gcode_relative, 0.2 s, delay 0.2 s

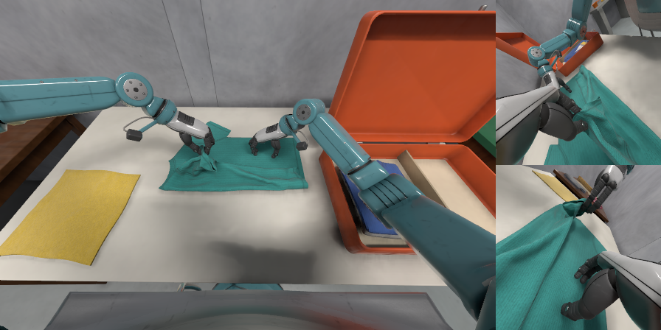R 566 -61 16, 0 0 -100, 26 96 0, 52, tips 15 13 125, 21 80 125, 4 80 124. L 507 144 99, 0 0 -100, -9 100 0, 0, tips 18 -44 123, 22 -57 125, 4 -51 123. Base. Head 0 54. Camera 174 0 492, 58 0 -81, 0 -100 0

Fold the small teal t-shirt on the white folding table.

T1 G91 G1 X0.0 Y0.0 Z0.0 A0.0 B0.0 C0.0 S52.3
T1 M100 (index) 0.0 0.0 1.1
T2 G91 G1 X-24.5 Y0.1 Z12.5
